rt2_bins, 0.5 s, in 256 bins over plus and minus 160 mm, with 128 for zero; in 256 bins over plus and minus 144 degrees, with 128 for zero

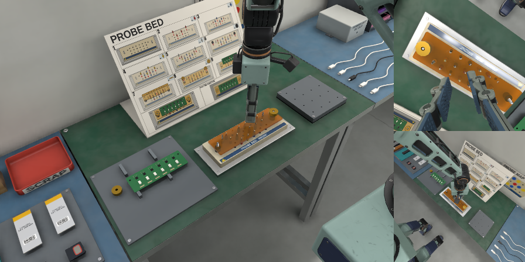R 471 -8 102, 0 -1 -100, -78 62 -1, 30. Base. Camera -8 411 690, 61 -32 -72, -51 -86 -5

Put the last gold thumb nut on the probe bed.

0 133 217 128 128 128 172 182 128 128 128
